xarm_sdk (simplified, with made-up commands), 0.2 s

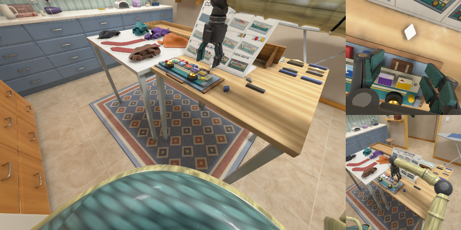R 718 92 890, 0 0 -100, -42 -91 0, 82. Base. Camera 110 30 1135, 62 25 -74, 38 -92 0
arm.set_servo_cartesian([717.6, 92.1, 890.3, -180.0, 0.0, -25.0])
arm.set_gripper_position(625)
base.move(0.0, 0.0, 0.0)

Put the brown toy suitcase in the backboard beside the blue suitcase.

arm.set_servo_cartesian([717.4, 92.2, 931.9, -179.9, 0.1, -25.0])
arm.set_gripper_position(680)
